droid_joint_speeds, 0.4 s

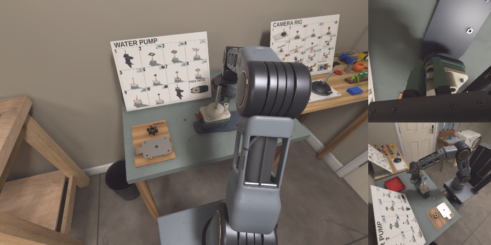R joints 19 25 90 1 66 -140, 514 -152 98, -2 3 -100, -86 -51 0, 15. Torso joints 424. Base. Head -14 49. Camera 16 147 590, 64 -16 -75, -25 -97 0

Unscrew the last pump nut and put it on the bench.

[0.02, -0.04, 0.06, -0.01, -0.01, 1.02, 1.00, 0.000, 0.000, 0.000, 0.000, 0.00, 0.00]
